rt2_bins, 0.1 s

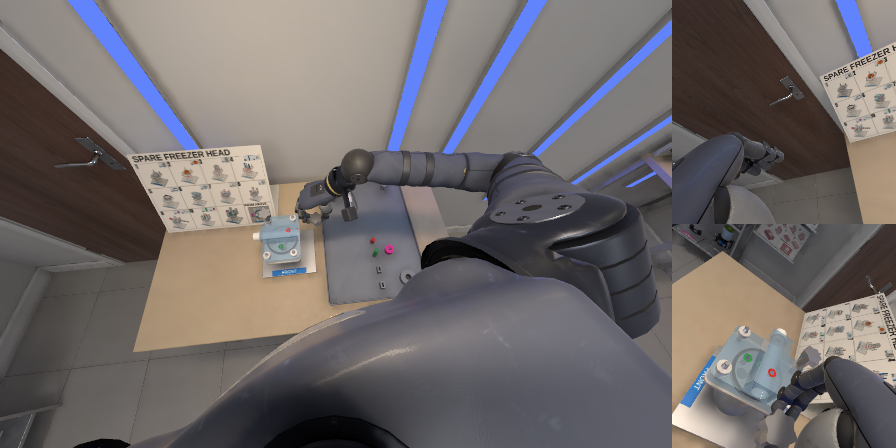R 407 -130 234, 0 0 -100, 49 87 0, 26, tips 15 26 124, 23 68 126, 6 67 125, -10 42 56, -22 41 51. L 414 448 536, 0 0 -100, -100 0 0, 96, tips 15 12 123, 21 -106 124, 4 -106 125, -13 -107 122, -28 -104 102. Base. Head -29 62. Camera 106 -31 791, 41 -22 -89, -48 -88 0

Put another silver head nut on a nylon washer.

0 122 144 130 128 128 133 223 128 128 128 128 128 128 128 128 128 128 128 128 128 128 128 128 128 128 128 128 128 0 128 128 128 128 128 128 128 128 128 128 128 128 128 128 128 128 128 128 128 128
